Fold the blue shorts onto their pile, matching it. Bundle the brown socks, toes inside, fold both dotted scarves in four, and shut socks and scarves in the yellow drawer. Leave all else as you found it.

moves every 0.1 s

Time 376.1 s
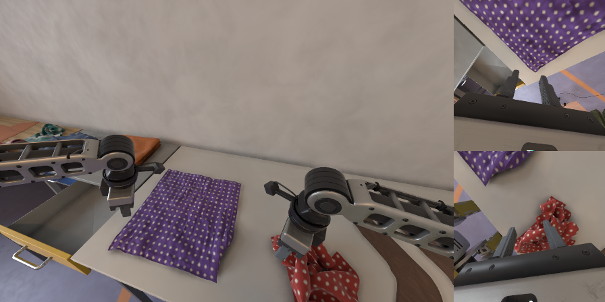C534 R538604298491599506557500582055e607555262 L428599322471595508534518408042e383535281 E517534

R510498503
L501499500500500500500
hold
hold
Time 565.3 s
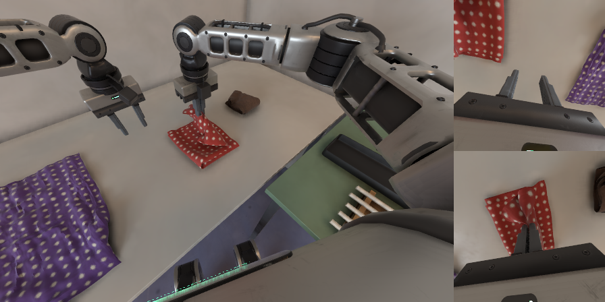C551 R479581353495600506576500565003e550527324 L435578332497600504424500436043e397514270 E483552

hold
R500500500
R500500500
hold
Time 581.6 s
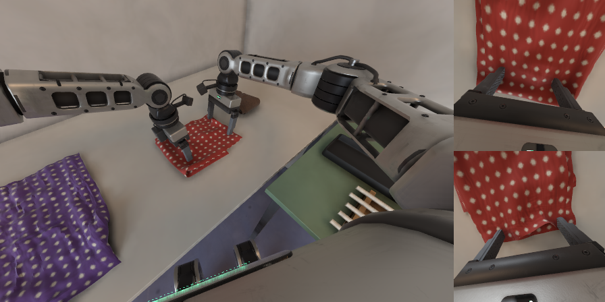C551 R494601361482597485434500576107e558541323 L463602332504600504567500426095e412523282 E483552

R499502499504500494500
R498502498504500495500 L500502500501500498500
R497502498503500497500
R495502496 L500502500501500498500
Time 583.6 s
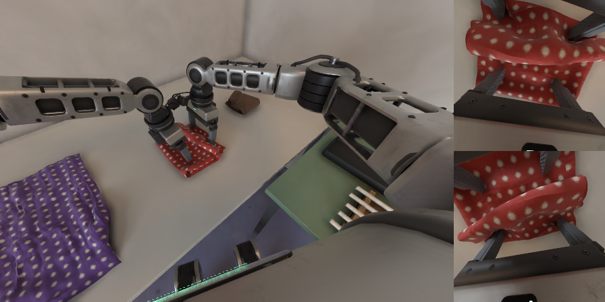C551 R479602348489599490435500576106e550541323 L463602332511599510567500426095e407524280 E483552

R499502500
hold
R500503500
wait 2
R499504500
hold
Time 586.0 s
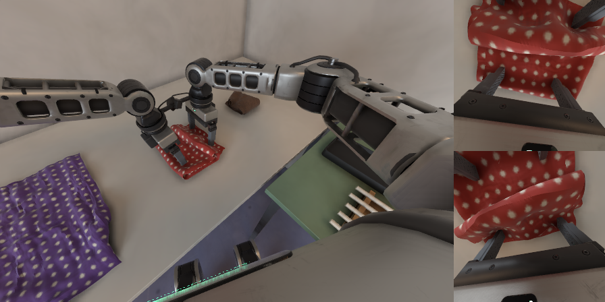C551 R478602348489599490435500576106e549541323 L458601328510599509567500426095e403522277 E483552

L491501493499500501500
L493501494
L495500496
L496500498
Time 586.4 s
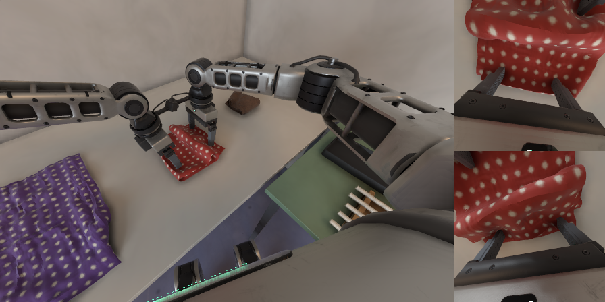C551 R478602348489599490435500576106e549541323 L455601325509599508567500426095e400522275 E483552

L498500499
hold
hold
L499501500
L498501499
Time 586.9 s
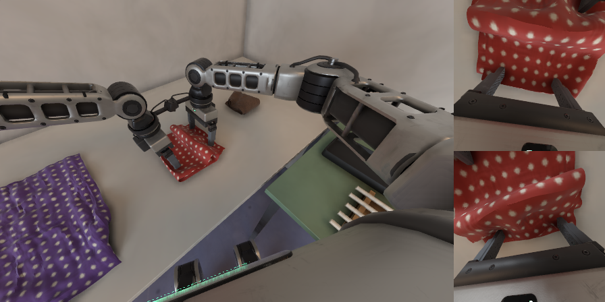C551 R478602348489599490435500576106e549541323 L455601325509599508567500426095e400522274 E483552

L496501497
L495500496
L495500496
L495500496
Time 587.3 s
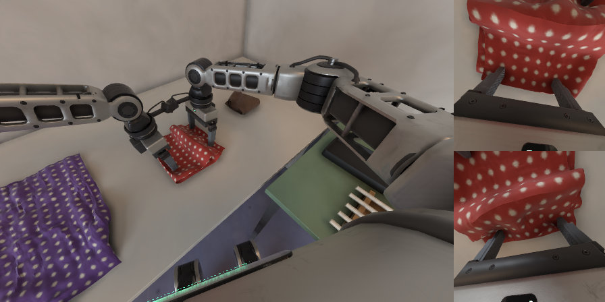C551 R478602348489599490435500576106e549541323 L453601323509599508567500426095e398522273 E483552

L494500496
L494500496
L494501496
L494501496
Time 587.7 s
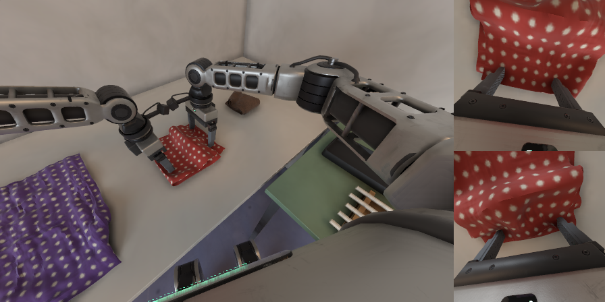C551 R478602348489599490435500576106e549541323 L450601322509599508567500426095e396522271 E483552

L495501496
L496500497
L497500498
L498500498
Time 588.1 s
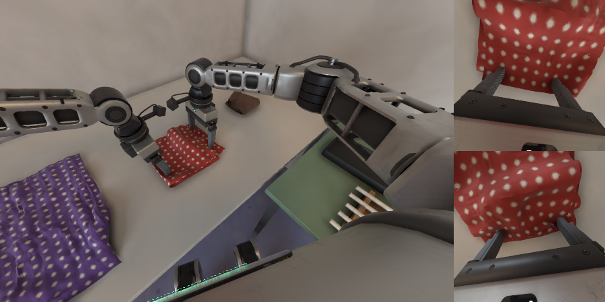C551 R478602348489599490435500576106e549541323 L449601320509599508567500426095e394522269 E483552

L499501499
hold
hold
hold
L500498500e501494500
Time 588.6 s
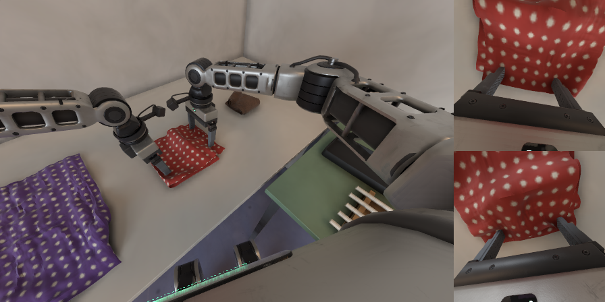C551 R478602348489599490435500576106e549541323 L448601320509599508567500426095e394522269 E483552

Re500498500 L500495500e501494499
L500492501
L501491502
L503493503
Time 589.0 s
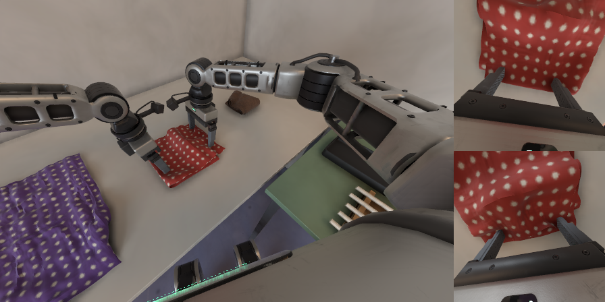C551 R478602348489599490435500576106e549540323 L449598320509599508567500426095e394519269 E483552

L505496504
L509499508
L513501512
L515502513
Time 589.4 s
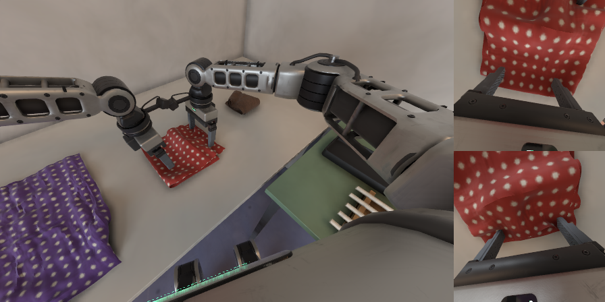C551 R478602348489599490435500576106e549540323 L452597323509599508567500426095e398519272 E483552

R501503500 L514501512
R501500501 L509502508
R501496501 L503505503
R502488502 L501507501
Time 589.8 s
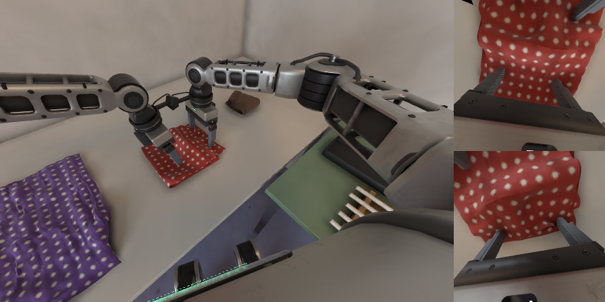C551 R478601348489599490435500576106e549540323 L456598326509599508567500426095e401521275 E483552

R503482502 L500507501
R502484502 L500506500
R502489502 L500505500
R501493501
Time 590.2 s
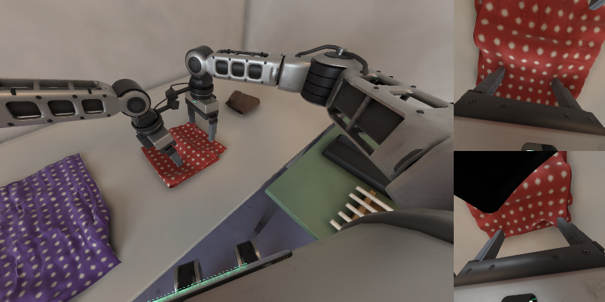C551 R479595349489599490435500576106e551537324 L457601327509599508567500426095e402522276 E483552

L499501499
R500500500
L498500498
L497500498
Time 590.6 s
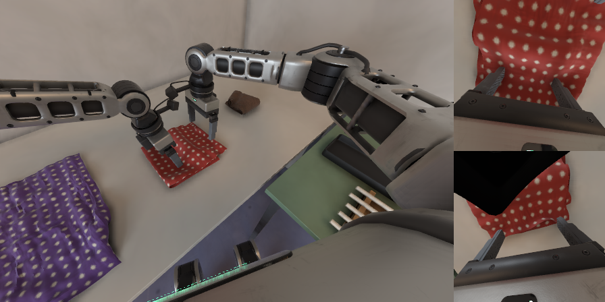C551 R479594349489599490435500576106e551537324 L456601326509599508567500426095e401522275 E483552

L496500497e498496498
L496500496
R500500500 L495500496
L494500496
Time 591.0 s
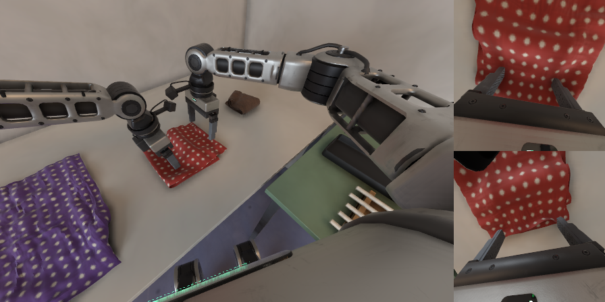C551 R479594349489599490435500576106e551537324 L455601325509599508567500426095e400521274 E483552

L494500495
L495500495
L496500496
L496500497
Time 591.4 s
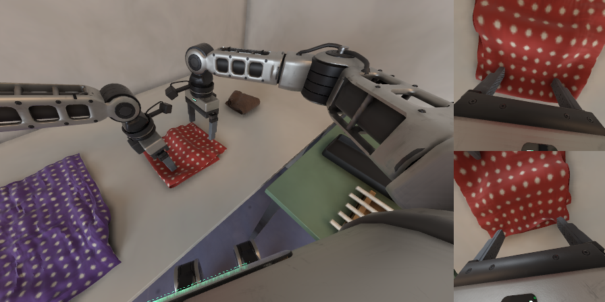C551 R479594349489599490435500576106e551537324 L452601323509599508567500426095e398521272 E483552

L497500498
hold
hold
R501501500499500501500 L501499500
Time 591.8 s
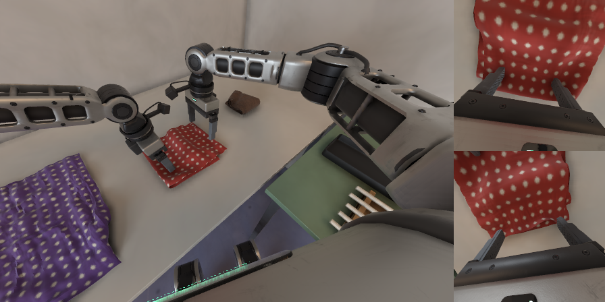C551 R479594349489599490435500576106e551537324 L451601322509599508567500426095e397521271 E483552

R502501499498499503493 L501497501
R504502499496498505500 L502494502
R504503498495497506495 L503493503
R504504498495497507500 L504495503500500499500
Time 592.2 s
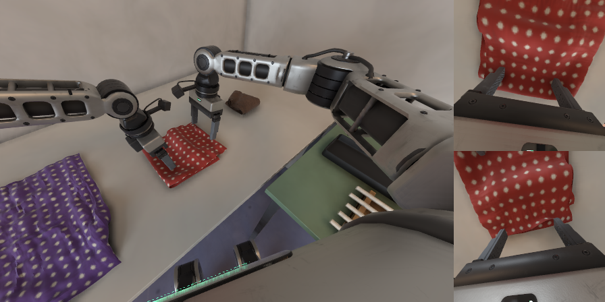C551 R481595348482597484432500573095e554539324 L452599323510599508567499426095e398520272 E483552

R503505498495497508500 L504497504501500499500
R503505498495498507500 L505499505
R503504498495498506496 L506500505501500499500
R502504499496498506500 L506501505
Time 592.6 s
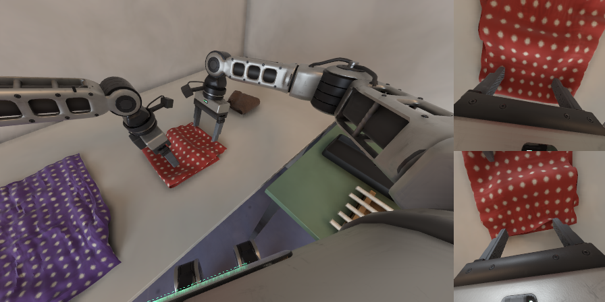C551 R482597347473593476430498571091e558542323 L455598325511599509567499426095e399520273 E483552

R501505499496499506500 L505501504
R500505499497499505500 L504502502
R500505499498499503500 L501503501501500499500
R500505499 L500505501
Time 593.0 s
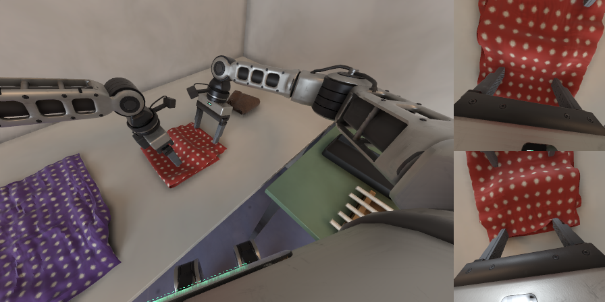C551 R482599347467590472429496570091e560545322 L456599326512599510567499426095e400521274 E483552

R499506500 L500507500500500500500
R499506500500500500497 L500507500
R499505499500500500509 L500506500
hold
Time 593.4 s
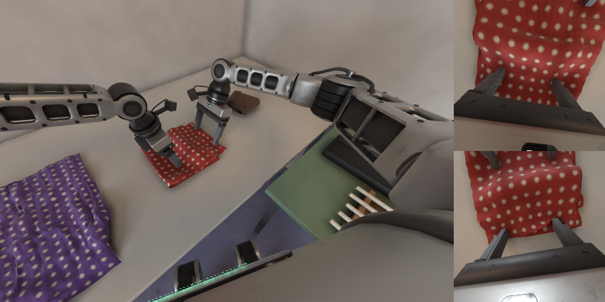C551 R482601347467590472429496570090e559546322 L456602326512599510567500426095e400523274 E483552

R499503499
R498503498500501500500 L500502500
R496503496
R495503496
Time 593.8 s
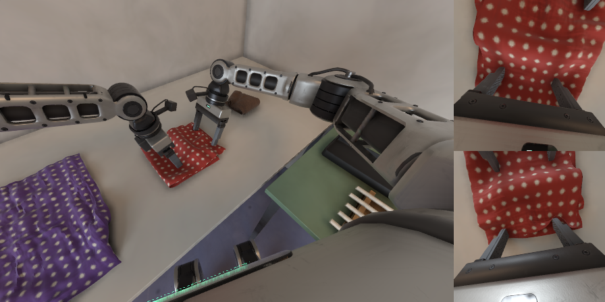C551 R481601346467590472429497571090e559546322 L456602326511599510567500426095e400523274 E483552

R494503495500501500500
R493502495
R493502494
R493502494500501500500e498498501
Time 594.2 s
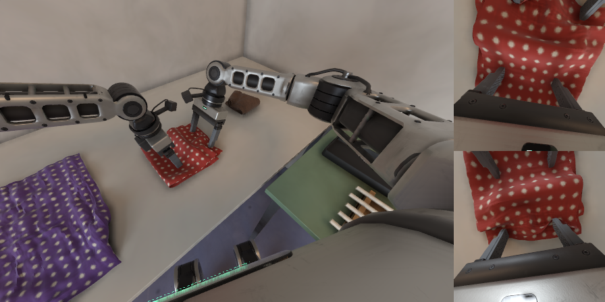C551 R478601344467590472430497571090e558547322 L456602326511599510567500426095e400523274 E483552

R493502494
R493502494
R493502494499501500500
R494502495
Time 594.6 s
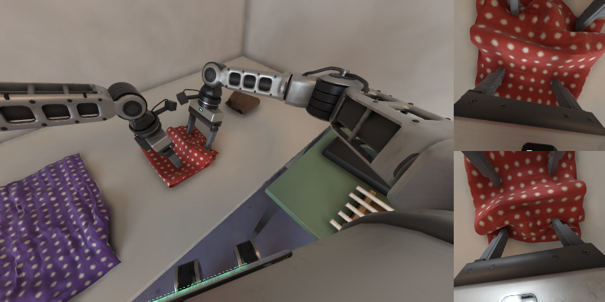C551 R476601342468590471431498572090e556546322 L456601326511599510567500426095e400523274 E483552

R495502496
R496502497502501498500
R496502497504501496500
R497502498505500494500
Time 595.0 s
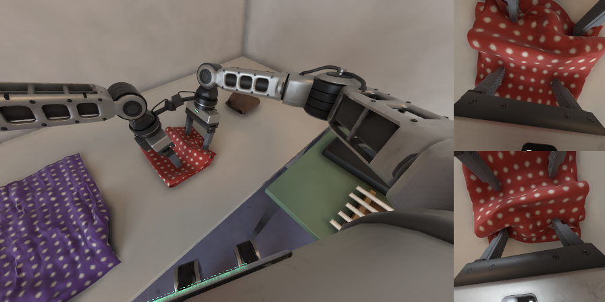C551 R474601340471592475431498573090e555545322 L456601326511599510567500426095e400523274 E483552

R498503499506500493500
R499503499507500492500
R500503499508500492500
R500503500507500492500
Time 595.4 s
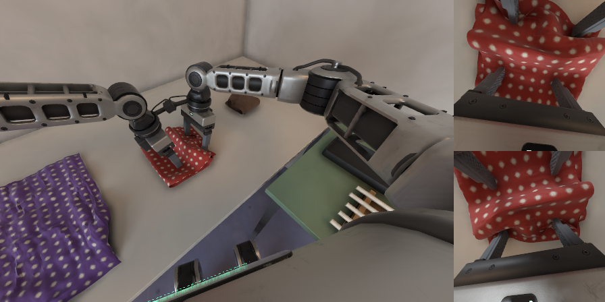C551 R474601340482597485431499573090e551542323 L456601326511599510567500426095e400523274 E483552

R500503500507500492500
R500503500505500493500
R500503500503500495500
R501504500502500497500
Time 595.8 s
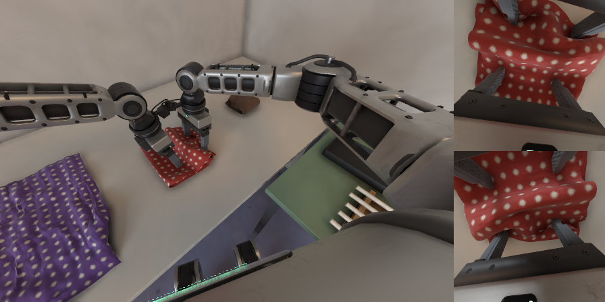C551 R474601340490599491431499573090e548540323 L456601326511599510567500426095e400523274 E483552

hold
R501504500500500499500
hold
R501505500500500499500
hold
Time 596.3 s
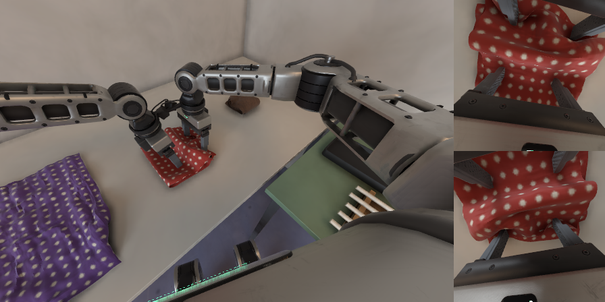C551 R474601340491599492431499572090e547540323 L456601326511599510567500426095e400523274 E483552

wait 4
L500501500
hold
L500500499
L499500499
hold
L498500499
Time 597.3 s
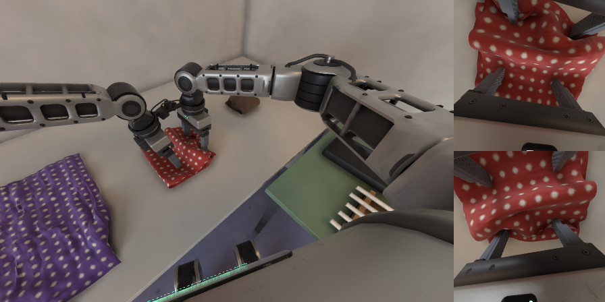C551 R474601340491599492431499572090e547540323 L456601326512599510567500426095e400523274 E483552

L497500498e499497499
L497500498e499496499
L497500498499500501500
L495501497
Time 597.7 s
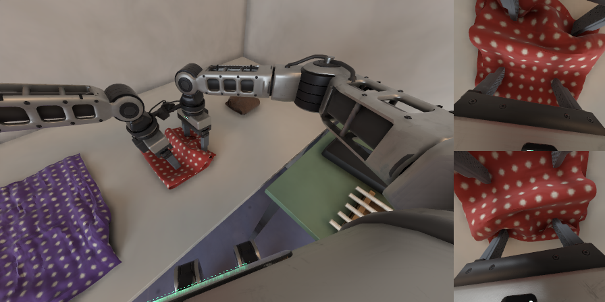C551 R474602340491599492431499572090e547540323 L454602325511599509567499426095e399522273 E483552

L495500496
L494500495
L494500495
L493501495
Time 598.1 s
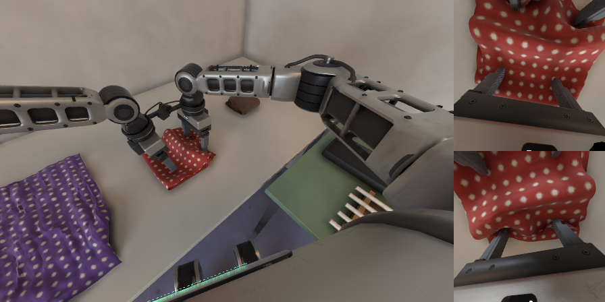C551 R474602340491599492431499572090e547540323 L452602323511599509567499426095e397522272 E483552

L493501495
L493500495
L493500495
L495501496499500501500
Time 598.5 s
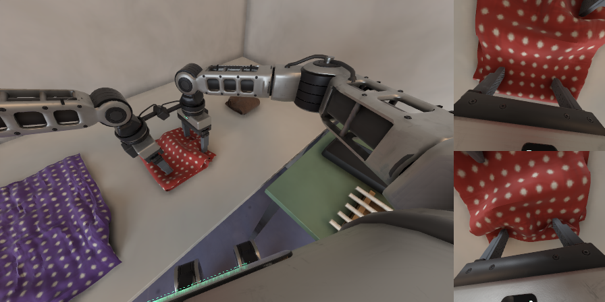C551 R474602340491599492431499572090e547540323 L449602320511599509567500426095e394521269 E483552

L497501498
hold
hold
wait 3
L499501499
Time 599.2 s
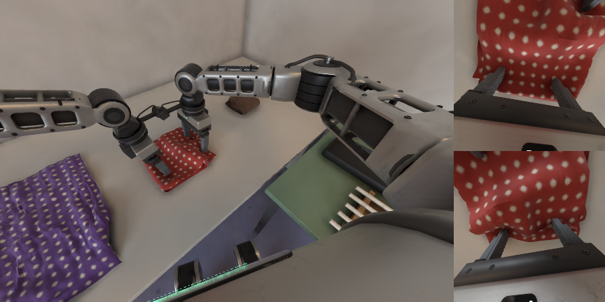C551 R474602340491599492431499572090e547540323 L448602320510599508567500426095e394521269 E483552

L498501498
L496500497500500499500
L495500497
L495501497
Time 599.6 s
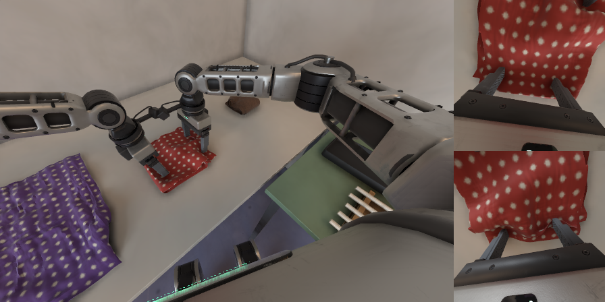C551 R474602340491599492431499572090e547540323 L447602319511599509567499425095e392521267 E483552

R501504500 L496501497500500500500
hold
R501501500499500500503 L499501499
R501495501498500501500 L499501500
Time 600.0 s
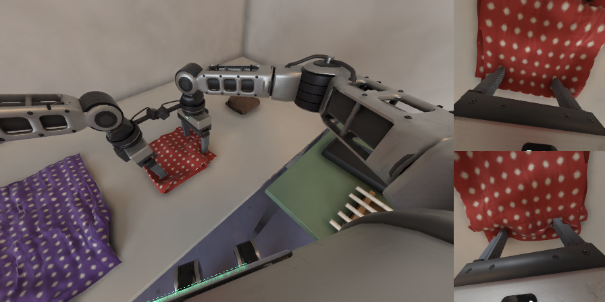C551 R474602340490599492431499572093e548540323 L446602317511599509567499425095e391521266 E483552

R501487501498501502500 L499502500501500499500
R501482502498501502500
R500482501498500502505 L500503500
R498488499497500502500
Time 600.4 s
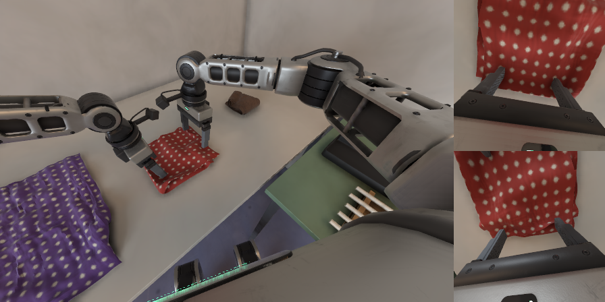C551 R474596341488599489432499573098e549538324 L446602318512599510567500425095e391522265 E483552

R493494495497501503505
R484499489497501504500
R476500483496501504505e487502499
R474500481496501504500e484501499
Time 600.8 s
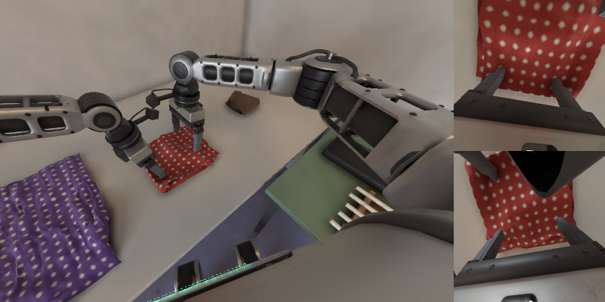C551 R467593335482597484433500574108e546538323 L446602318511599510567500426095e391521265 E483552

R476500483496501504500
R484504488497501503500
R491507493
R495512496500500501500
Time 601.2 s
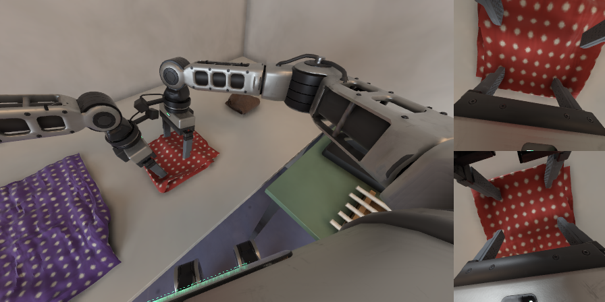C551 R460595330478596481433500575108e542540323 L446602318511599510567500426095e391522265 E483552

R496516497
R498515498
R499511499
R500506501
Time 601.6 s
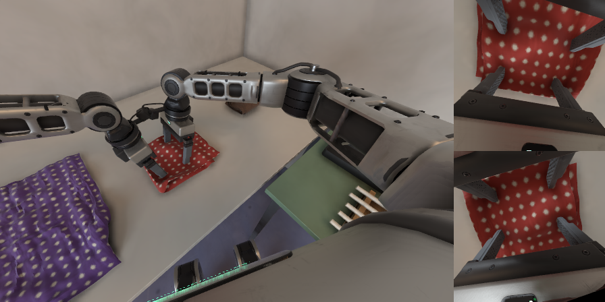C551 R460600330478596481433499574108e541543322 L446602318511599510567500426095e391522265 E483552

R501503502
R503501503
R505501504
R506501506
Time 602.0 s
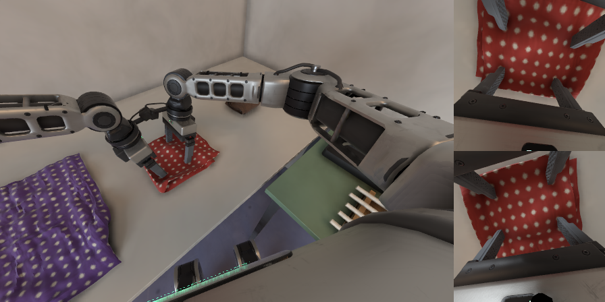C551 R461601331478596481433499575108e542544322 L446602318512599510567500426095e391522265 E483552

R507501507
R508501507
R509501508
R510501509
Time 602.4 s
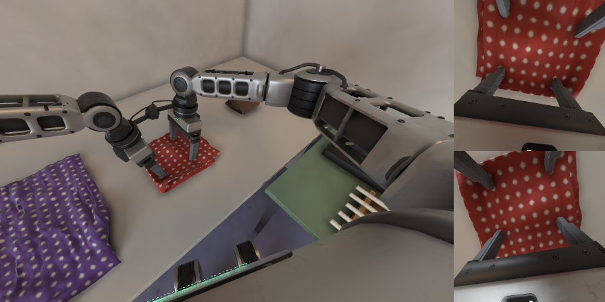C551 R464601334478596481433499574108e545544322 L446602318512599510567500426095e391522265 E483552

R511501510
R511501510
R511501511
R511501511
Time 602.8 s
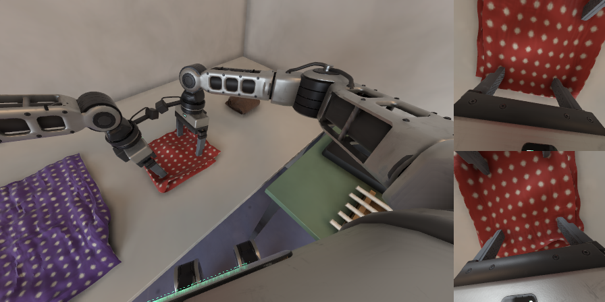C551 R469601338478596481433500575108e548544323 L446602318512599510567500426095e391522265 E483552

R511501511
R511501511
R511501510e507496501
R511501510
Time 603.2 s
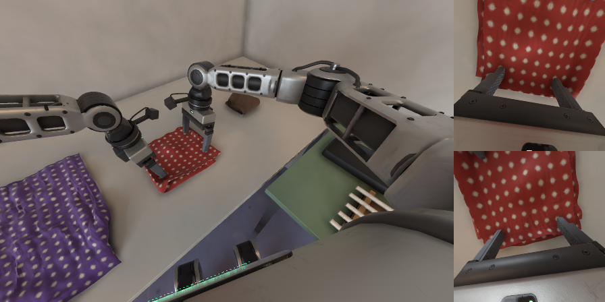C551 R474601342478596481433500575108e551543323 L446602318512599510567500426095e391522265 E483552

R511500510
R510498509500500499500
R509494508501500499500
R510487509502500499500
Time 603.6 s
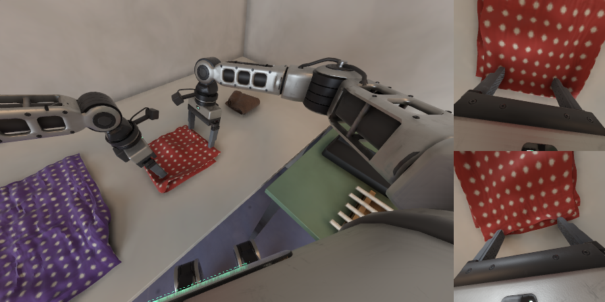C551 R478599346479596482433500575108e553542323 L446602318512599510567500426095e391522265 E483552

R510482509502500498500
R509481508
R507483507501500498500
R506486506
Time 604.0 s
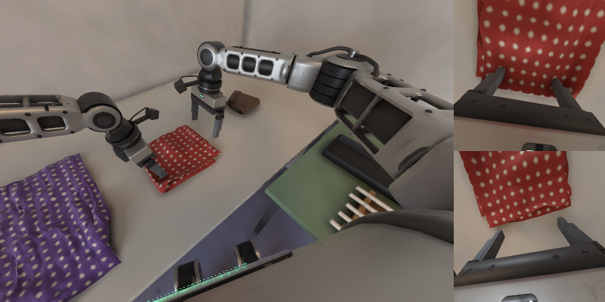C551 R482592350481597484433500575108e556538324 L446602318511599510567500426095e391522265 E483552

R503491504
R502496502
hold
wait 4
R499501500
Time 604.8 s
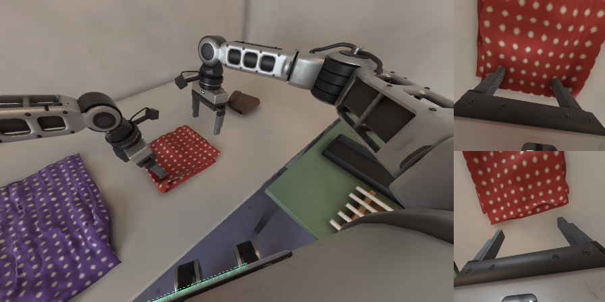C551 R483590350482597484433500575108e556537324 L446602318511599510567500426095e391522265 E483552

hold
hold
R500500500
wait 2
R502498502501501499500 L500500500
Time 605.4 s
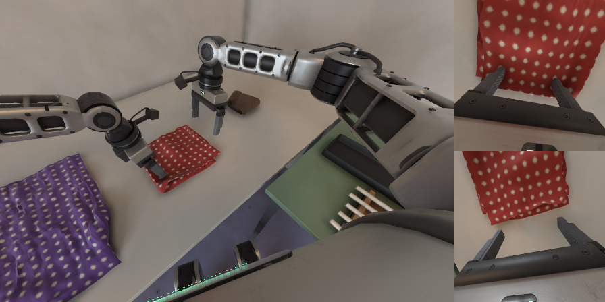C551 R483590350482597484433500575108e556537324 L446602318511599510567500426095e391522265 E483552

R505495505501503499500 L500497500
R508492508502504498500 L499493500500499499500
R511490511503506498500 L499488499500498499500e499491497
R514489513504507497500e509490500 L499484499500498500500
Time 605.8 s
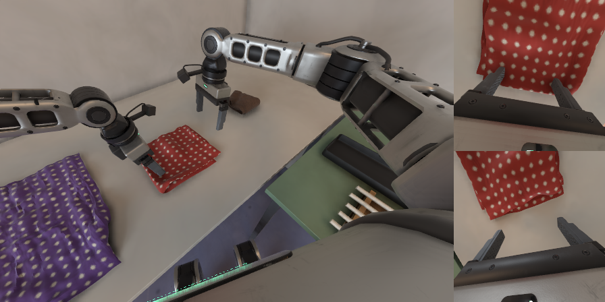C551 R487586354483598489439499579108e558534324 L445598317512599510568499427095e391519264 E483552

R517489515504508497500e510488500 L500482499500497500497
R517490516502511498500 L498482498499494500500
R517492516501514499500 L495482496498490501494
R519492518500516500500 L491479492498486501500
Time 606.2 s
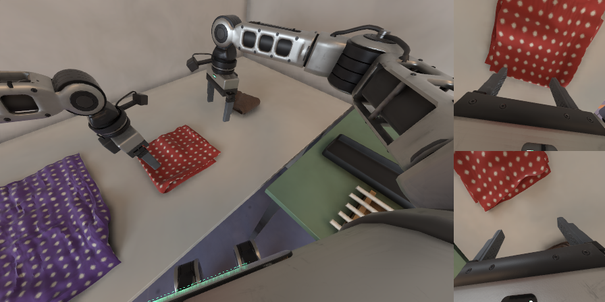C551 R493582360485599494452498587108e562531324 L444591316511599510574499433086e390515262 E483552

R520493519499518501500 L487477487498483502494
R520493520499520502500 L482476483498482502500
R520494520499520502500 L480477481498482502494
R520494520499519502500 L479479479498482501500
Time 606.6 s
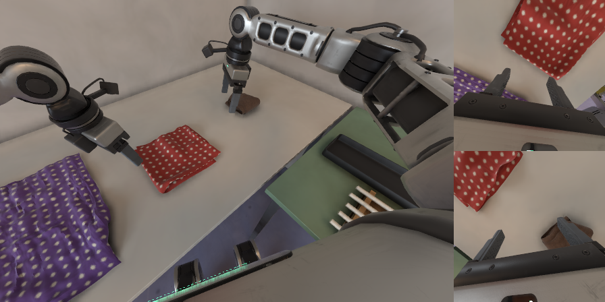C551 R503579369481598498482499598108e567530323 L436579308505599509591499458074e385510254 E483552

R519496519499519501500 L479481479498482501495
R517497518499519501500 L481485481498482502500e492492478
R516498516499519502500 L484490482498482502497e494493481
R515500515500518503500 L487493484499482501500
